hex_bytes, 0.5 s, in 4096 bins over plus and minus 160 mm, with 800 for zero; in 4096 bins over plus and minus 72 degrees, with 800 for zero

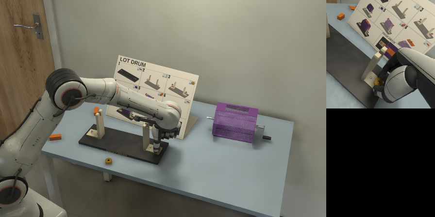R -15 1071 1236, -15 99 -3, 12 5 99, 11, tips 21 44 176, 22 89 177, 9 64 88, -14 61 80, -32 60 72. Base. Camera 1116, 1 58 82, 100 -1 0

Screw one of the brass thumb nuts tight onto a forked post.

7FE7FD8047DC80B926FFF8038667DA80F79D7E2800800800800800800800800800800800800
